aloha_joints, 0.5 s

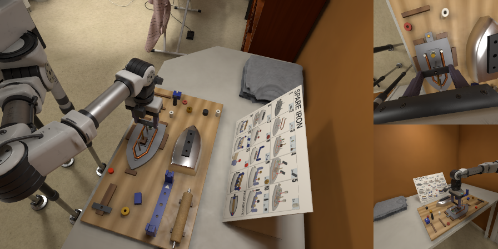R joints 58 100 -84 136 -79 87 -11, 566 62 111, 0 -1 -100, 100 -1 0, 61. Torso joints 598. Base. Camera 786 -374 752, -10 59 -80, 96 27 7
[1.014, 1.751, -1.461, 2.372, -1.372, 1.523, -0.197, 0.56, 0.598, 0.000, 0.000, 0.000]

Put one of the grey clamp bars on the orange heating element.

[1.009, 1.729, -1.521, 2.381, -1.430, 1.496, -0.189, 0.46, 0.598, 0.000, 0.000, 0.000]
